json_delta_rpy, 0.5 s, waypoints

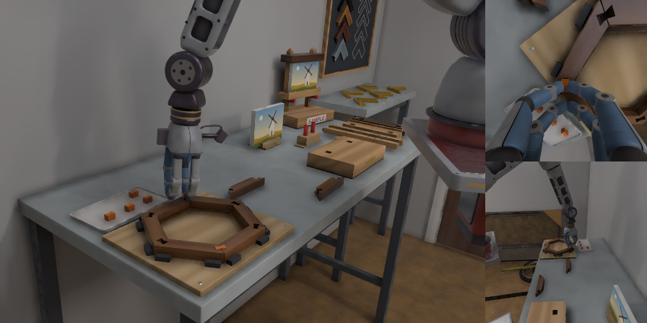R 748 30 873, 7 4 -100, -49 87 0, 2, tips 18 -10 147, 18 9 147, -18 7 146, -18 -4 146. Base. Camera 527 835 1252, 11 -93 -35, -99 -13 5

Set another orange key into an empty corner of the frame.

{"arm": {"position": {"x": -0.3, "y": -0.1, "z": -2.6}, "rotation": {"roll": -0.1, "pitch": 0.5, "yaw": 0.0}, "grip": 0.00, "thumb": {"thumb_x": 0.0, "thumb_y": 3.0, "thumb_z": -1.0}, "index": {"index_x": 0.0, "index_y": -4.1, "index_z": -1.1}, "middle": {"middle_x": 0.0, "middle_y": -3.0, "middle_z": -1.0}, "ring": {"ring_x": 0.0, "ring_y": 3.0, "ring_z": -1.0}}}
